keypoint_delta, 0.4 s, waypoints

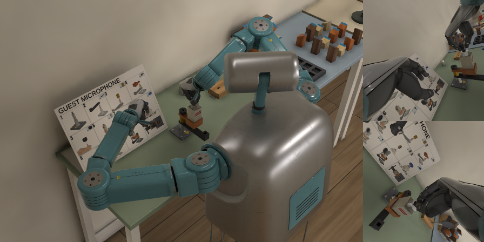R 47 1155 1375, 23 95 23, -68 -1 73, 5, tips 14 37 123, 24 55 125, 6 57 124. L -137 1156 1269, 26 89 38, 11 36 -93, 37, tips 15 -20 125, 24 -73 125, 6 -73 125. Base. Camera 1379, 0 68 73, 100 0 0

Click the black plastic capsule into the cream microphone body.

R499501500505499497499499504t500497500i500503500m500503500 L500500500499499504501502496t500500500i500501500m500500500 B500500500
